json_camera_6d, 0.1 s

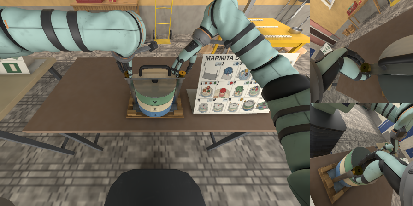R 112 -124 423, 0 58 82, -91 33 -23, 34, tips 13 16 105, 18 62 105, 3 62 105. L -113 -125 423, 0 57 82, 61 65 -45, 34, tips 13 -16 104, 18 -63 105, 3 -63 106. Base. Head 0 43. Camera 507, 0 -57 -82
{"right": {"position": [0.112, -0.124, 0.423], "rotation": [0.406, 0.746, -0.528, -0.914, 0.332, -0.235], "gripper": 0.034, "thumb": [0.013, 0.016, 0.105], "index": [0.018, 0.062, 0.105], "middle": [0.003, 0.062, 0.105]}, "left": {"position": [-0.113, -0.125, 0.423], "rotation": [0.794, -0.501, 0.344, 0.608, 0.651, -0.455], "gripper": 0.034, "thumb": [0.013, -0.016, 0.104], "index": [0.018, -0.063, 0.105], "middle": [0.003, -0.063, 0.106]}, "base": [0.000, 0.000, 0.000], "head": [0.000, 0.750]}

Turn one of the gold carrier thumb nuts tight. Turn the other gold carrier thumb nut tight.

{"right": {"position": [0.112, -0.125, 0.423], "rotation": [0.406, 0.744, -0.531, -0.914, 0.335, -0.230], "gripper": 0.033, "thumb": [0.012, 0.016, 0.105], "index": [0.018, 0.062, 0.105], "middle": [0.003, 0.062, 0.105]}, "left": {"position": [-0.113, -0.124, 0.422], "rotation": [0.796, -0.499, 0.342, 0.606, 0.652, -0.457], "gripper": 0.035, "thumb": [0.012, -0.016, 0.104], "index": [0.018, -0.063, 0.105], "middle": [0.003, -0.062, 0.105]}, "base": [0.000, 0.000, 0.000], "head": [0.001, 0.750]}
